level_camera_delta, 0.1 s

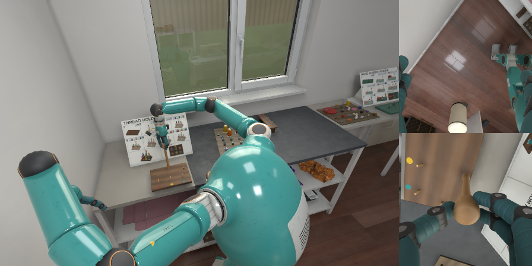R -243 699 925, 0 100 0, -55 0 83, 19, tips 0 -19 145, 12 17 146, -12 18 146. L -383 533 340, 0 100 0, 60 0 80, 126, tips 0 75 145, 12 -74 147, -12 -74 147. Base. Camera 892, -3 56 83, 100 6 0

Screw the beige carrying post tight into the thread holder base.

R500500501500554500485t500526488i500481492m500479492 L500500500 B500500500
